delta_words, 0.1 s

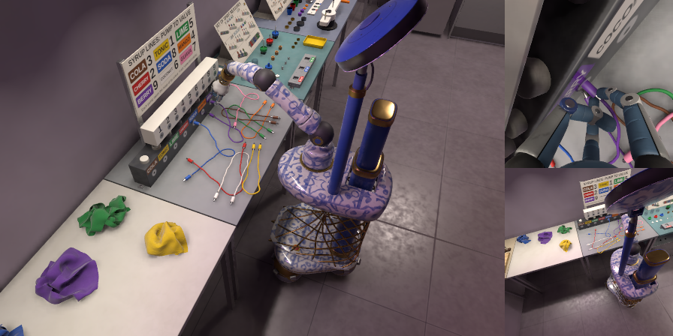R -227 1246 1634, -44 89 13, 85 46 -27, 28, tips 0 28 102, 9 17 147, -10 16 148. Base. Camera 2169, -1 74 67, 100 1 0

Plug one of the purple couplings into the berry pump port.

R left 7 up 3 away 2 tipleft 1 close 14t500500500i494489496m509489495 B500500500
